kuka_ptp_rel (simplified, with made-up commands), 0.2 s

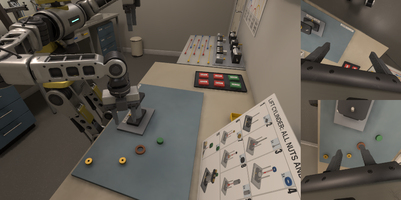R joints 77 76 -82 92 -93 86 -87, 419 -444 138, -1 0 -100, 97 24 -1, 50. L joints 113 8 -84 82 -69 102 -102, 402 -26 359, 0 0 -100, 0 100 0, 110. Torso joints 432. Base. Camera 553 -843 526, -8 80 -60, 100 7 -5

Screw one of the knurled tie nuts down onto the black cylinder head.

R: PTP_REL {A1 -3.03, A2 1.27, A3 -0.72, A4 -6.13, A5 0.58, A6 -4.20, A7 -16.09}
R: GRIP(43.8)
